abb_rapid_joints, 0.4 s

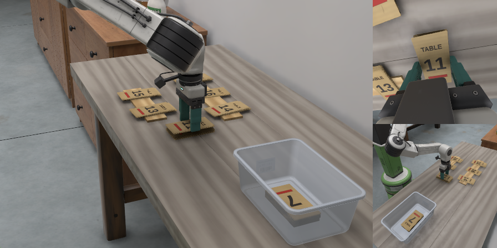R joints 63 74 -127 130 53 -74 77, 675 -18 831, 0 0 -100, 0 -100 0, 65. Torso joints 485. Base. Camera 112 -1283 1498, 36 82 -44, 92 -40 0
MoveAbsJ [63.4,74.4,-126.8,130.2,53.2,-74.4,77.0], vmax, fine, tool0;
g_MoveTo 65.4;
Set_torso [485.5];
Set_base [0.0,0.0,0.0];

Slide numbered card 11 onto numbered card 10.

MoveAbsJ [63.5,73.8,-127.6,129.1,52.5,-73.8,76.5], vmax, fine, tool0;
g_MoveTo 76.4;
Set_base [0.0,-0.1,0.0];
